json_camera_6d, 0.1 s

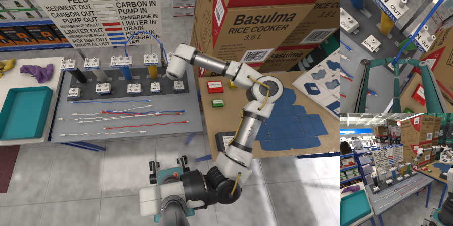R 15 -247 915, -5 -16 99, 95 -31 0, 7, tips 0 -14 199, 5 6 197, -6 6 197. Base. Camera 1735, 0 -36 -93
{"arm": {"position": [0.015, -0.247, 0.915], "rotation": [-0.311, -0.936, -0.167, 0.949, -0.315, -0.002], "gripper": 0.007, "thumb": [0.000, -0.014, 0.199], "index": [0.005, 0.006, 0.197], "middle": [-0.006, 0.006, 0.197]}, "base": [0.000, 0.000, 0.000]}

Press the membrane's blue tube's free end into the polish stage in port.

{"arm": {"position": [0.020, -0.290, 0.873], "rotation": [-0.242, -0.900, -0.363, 0.967, -0.253, -0.018], "gripper": 0.000, "thumb": [0.000, 0.004, 0.192], "index": [0.003, -0.009, 0.194], "middle": [-0.005, -0.007, 0.194]}, "base": [0.000, 0.000, 0.000]}
